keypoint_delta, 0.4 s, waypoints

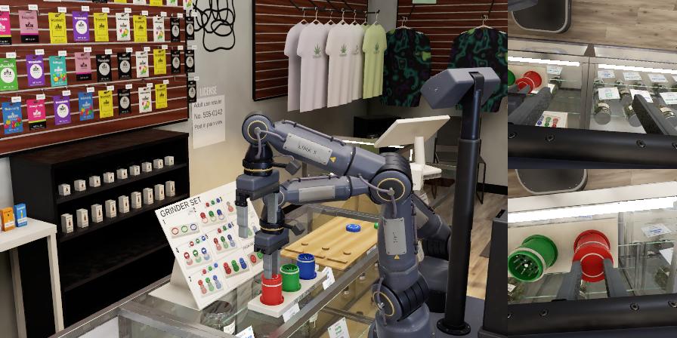R 47 643 1477, 0 100 0, -55 0 -84, 28. L 8 424 1239, 0 100 0, -55 0 -83, 110. Base. Camera 748, 0 23 97, 100 0 0

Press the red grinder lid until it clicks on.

R500517499501499500501499500 L500500500
